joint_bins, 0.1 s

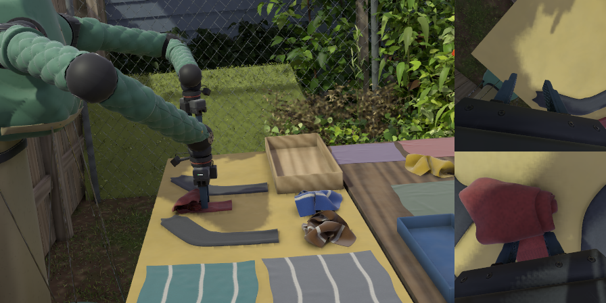R joints 84 54 -120 115 70 -60 -112, 622 -275 18, 0 0 -100, 0 100 0, 44. L joints 71 52 -92 128 70 -84 118, 560 169 142, -1 1 -100, 64 -77 -1, 50. Torso joints 788. Base. Camera 820 -2072 679, -6 96 -27, 100 4 -8

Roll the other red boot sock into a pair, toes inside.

128 128 128 128 128 128 128 79 128 128 128 128 128 128 128 116 128 128 128 128
